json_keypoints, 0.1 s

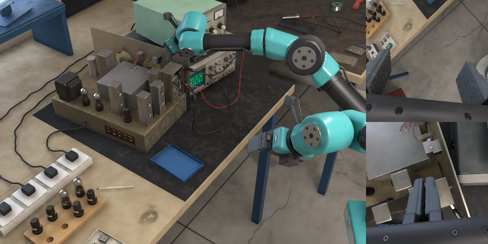R 804 -603 287, 53 -36 -77, -56 -83 1, 3. L 462 6 396, 51 -43 -75, -86 -21 -46, 94. Camera 560 804 1161, 11 -75 -65, -99 -12 -2
{"right": {"points": [741.2, -559.6, 379.4, 810.6, -593.4, 286.8, 798.0, -612.1, 287.0]}, "left": {"points": [400.9, 57.0, 486.0, 413.0, -6.3, 369.8, 511.0, 17.8, 422.8]}}

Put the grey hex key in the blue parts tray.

{"right": {"points": [736.2, -541.2, 380.4, 805.0, -575.9, 287.8, 793.7, -592.8, 288.0]}}
